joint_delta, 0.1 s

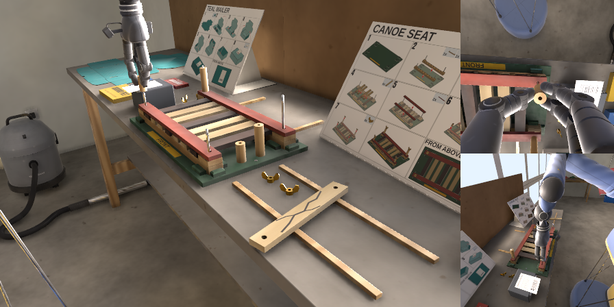R joints 116 7 -104 113 -68 19 106, 583 165 957, -1 5 -100, -1 100 5, 7, tips 0 -15 176, 15 15 178, -15 15 178. Torso joints 593. Base. Camera 256 -957 1244, 42 80 -43, 86 -50 -8

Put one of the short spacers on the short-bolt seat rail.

R488495486502510482502493t500517492i500486494m500487495 B500500500
